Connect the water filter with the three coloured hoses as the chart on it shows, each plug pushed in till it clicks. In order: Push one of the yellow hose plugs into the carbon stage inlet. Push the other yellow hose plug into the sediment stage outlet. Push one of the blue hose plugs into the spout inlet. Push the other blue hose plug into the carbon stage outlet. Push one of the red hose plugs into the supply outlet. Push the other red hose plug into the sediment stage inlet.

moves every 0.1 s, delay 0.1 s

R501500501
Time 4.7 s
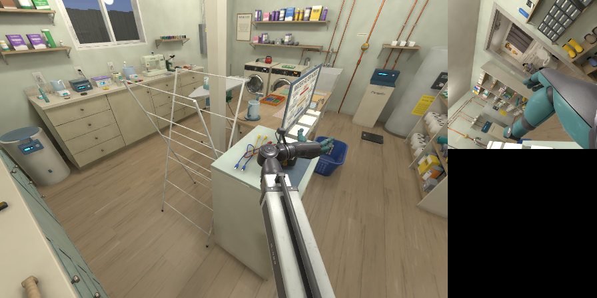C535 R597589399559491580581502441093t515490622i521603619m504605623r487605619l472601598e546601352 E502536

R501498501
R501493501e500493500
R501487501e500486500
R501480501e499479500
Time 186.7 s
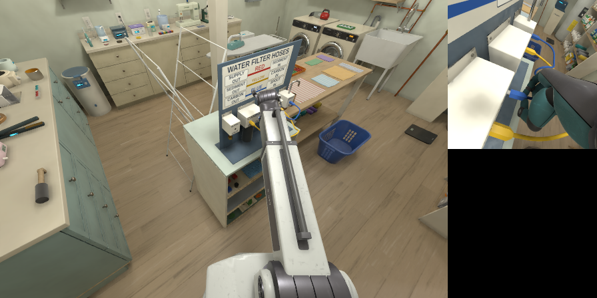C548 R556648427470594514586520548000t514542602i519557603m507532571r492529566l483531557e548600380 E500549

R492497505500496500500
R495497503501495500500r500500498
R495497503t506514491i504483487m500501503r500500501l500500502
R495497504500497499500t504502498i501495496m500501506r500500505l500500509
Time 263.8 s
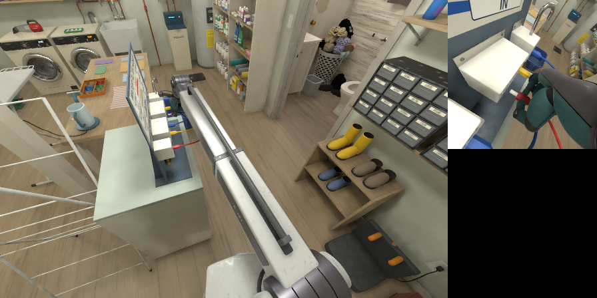C548 R439647440488596474464520591000t519536604i519559604m507533570r492529564l483531556e471597408 E500549

R495499498
R497498499
R499497500
R500496500
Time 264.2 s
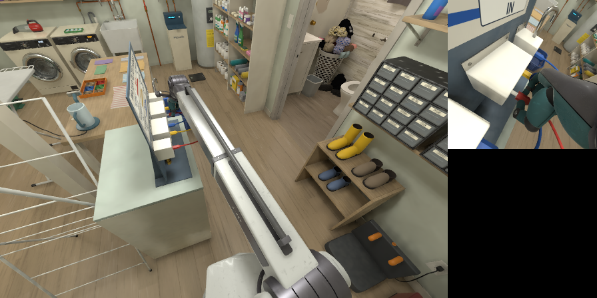C548 R437647440488596475464520591000t519536604i519559604m507533570r492529564l483531556e469597407 E500549

R500496499
R499498499
R498501499
R498501499
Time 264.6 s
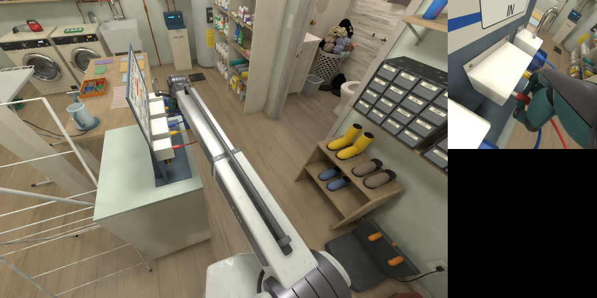C548 R436647439488596474464520591000t519536604i519559604m507533570r492529564l483531556e469596406 E500549

hold
hold
hold
R498499499499504501500
R496499498498508503500
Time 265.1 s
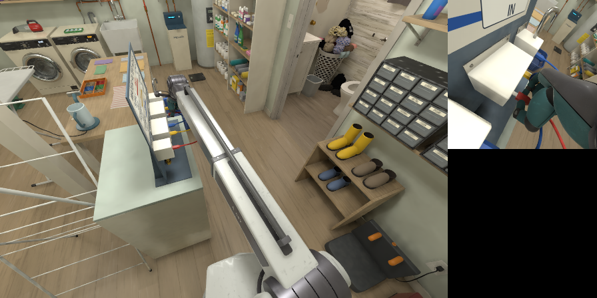C548 R436647439488596474464520591000t518536604i519559604m507533570r492529564l483531556e468596407 E500549

R494499497498510506500
R493500496498511508500
R492499496499510505500
R492498497500508500500
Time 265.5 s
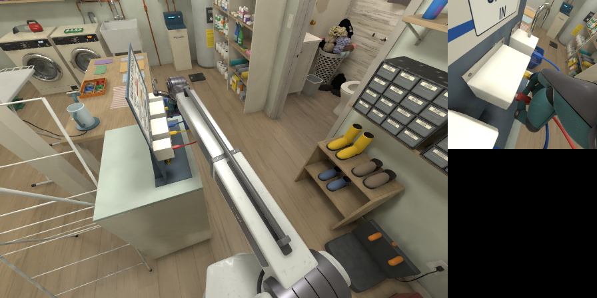C548 R434647438477594474475520595000t516536605i519559605m507533570r492529564l483531556e468597404 E500549

R491499496501506497500
R490500496501504497500
R490501496
R489502496500500498500
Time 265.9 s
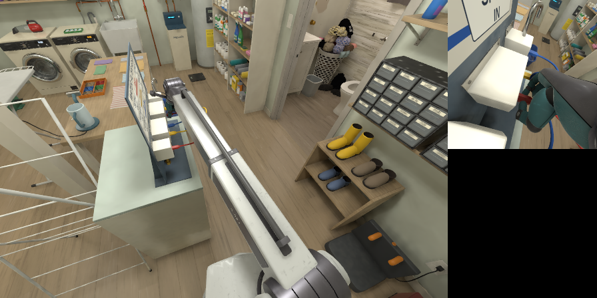C548 R432647438476594477485520597000t514536605i519559605m507533570r492529564l483531556e465597402 E500549

R491501496
R492499496500499498500
R492498496
R492497495
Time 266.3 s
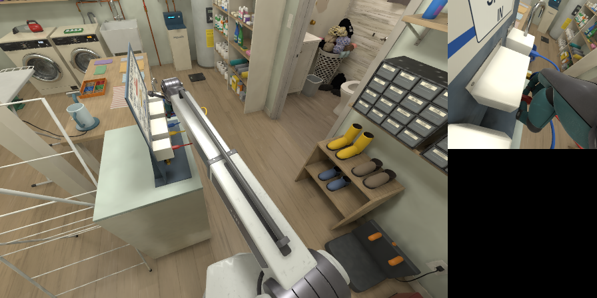C548 R432647438478595477486520597000t514536605i519559605m507533570r492529564l483531556e463597401 E500549

R496497496500496501500
R500497498500493502500t507524482i506475479
R501497498500494501500t506519487i504481485m500500503r500500502l501500503
Rt504507496i501493495m500501509r500500503l500500505
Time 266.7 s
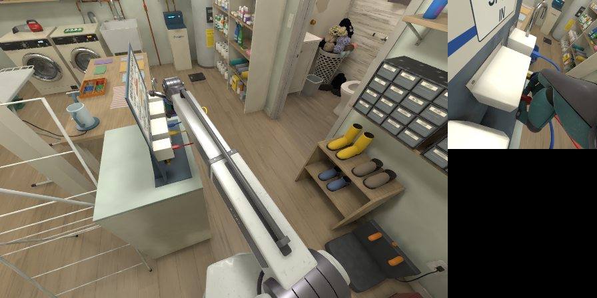C548 R432647437478595476481520596000t514536605i519559605m507533570r492529564l483531556e465597402 E500549

Rt503497500i499503500m500501512r499501509l499501512
Rt503495501i500503500m500502509l499500507
Rt503495501i500502500
R502499500500499500500t501498499m499501503r500501503l500501502
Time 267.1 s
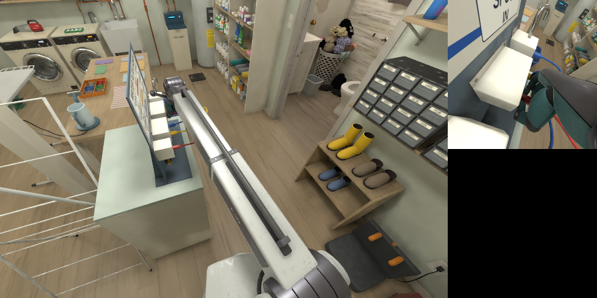C548 R432646437478594475479520596000t517533605i518564605m507534581r492529573l482531565e466596403 E500549

R509501504500496501500t500497498i499503499m499501503r500501503l500501502
R517504508500494502500i500502499m500501503l500501502
R519504508499493502500t499496500i499504500m500501503r500501502l500501504
R515503507499494502500t500498500i500502500m500501502
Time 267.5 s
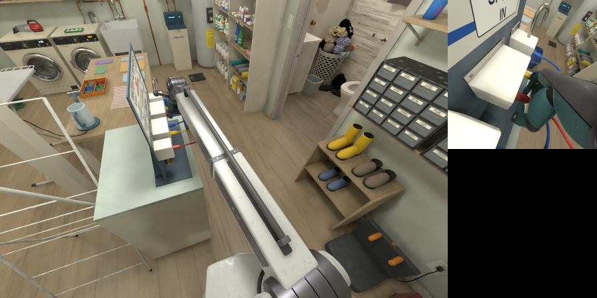C548 R436647439479594474474520594006t518530604i518566605m506535585r491530577l482532567e470597405 E500549

R509502504
hold
hold
R501499501
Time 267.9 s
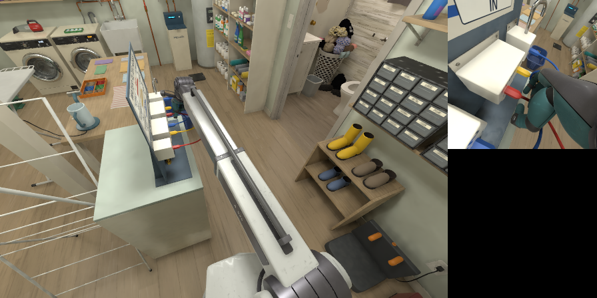C548 R439648440478594472468520593010t518528604i518568605m506536587r491531578l482533570e474599408 E500549

hold
hold
R504486503500499500500t499498500i499502500
R507472504
R508460501499499500500t500498500
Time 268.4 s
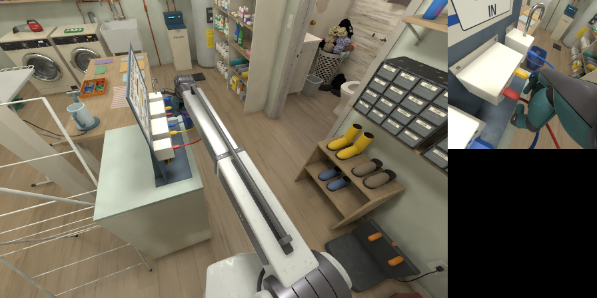C548 R440644441479594472468520593011t517527604i517569605m506536587r491531578l482533570e475597408 E500549

R506453496498498500500
R503449490498497499500i500501501
R501449486498496499500t500498501i500502501
R502449484498496499500t499497501i499504501
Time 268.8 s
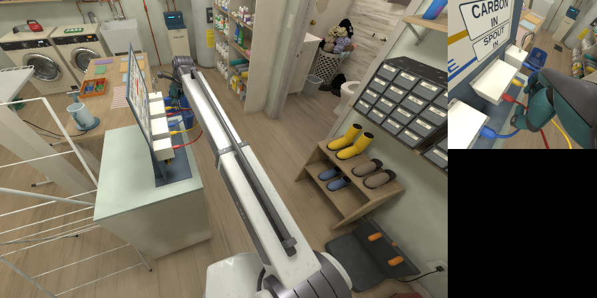C548 R442625438480593470465522591013t517525604i517570605m506536587r491531578l482533570e476580408 E500549

R505452485498497499500t500498500i500503500
R516468498499499500500t499496501i499505500
R525487514500502501500t500499500i500501499
R528505524501503501500t499496501i499503499
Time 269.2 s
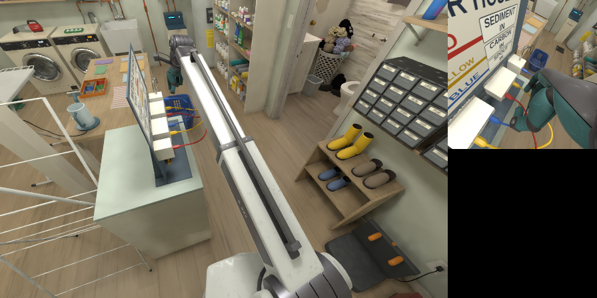C548 R446609435482593468463524590019t517522605i517575606m506536587r491531578l482533570e478564406 E500549

R524515525502504501500t500498501i500501500
R519518521502504501500t499495502i499504501
R514515516502503501500t499493503i499506504
R508508509i499505504
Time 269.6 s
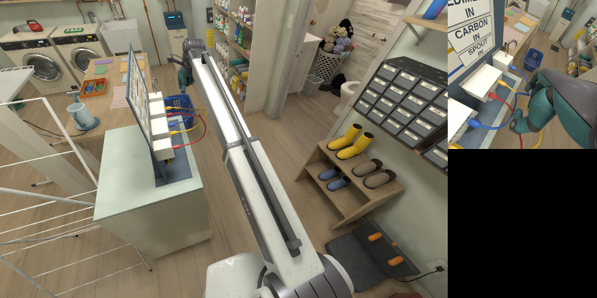C548 R455614445479593471468521592025t516517606i516578606m506536587r491531578l482533570e487568412 E500549

hold
hold
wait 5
R502500501
hold
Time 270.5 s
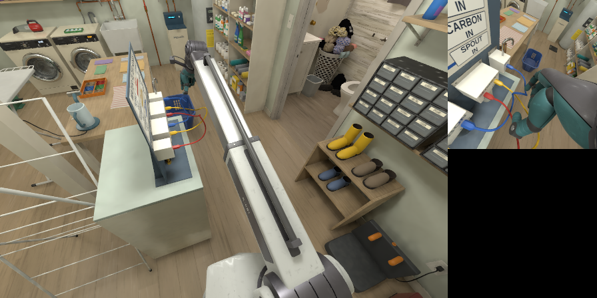C548 R456615446478594472468520593031t516513608i515582609m506536587r491531578l482533570e488570413 E500549

hold
R501499500
hold
hold
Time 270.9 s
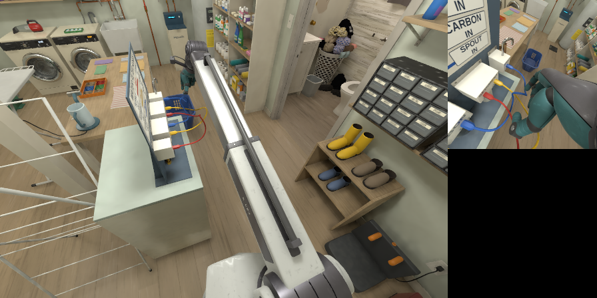C548 R456616446478594472468520593031t516513608i515582609m506536587r491531578l482533570e488570413 E500549

hold
hold
hold
hold
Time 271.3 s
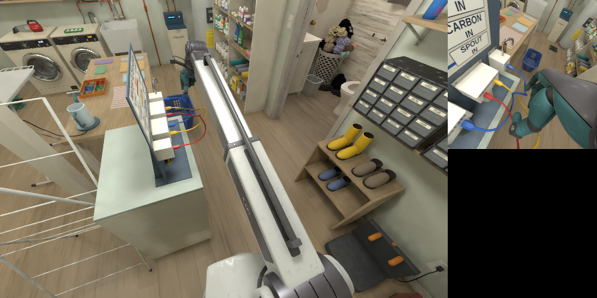C548 R456615446478594472468520593031t516513608i515582609m506536587r491531578l482533570e488570413 E500549

done
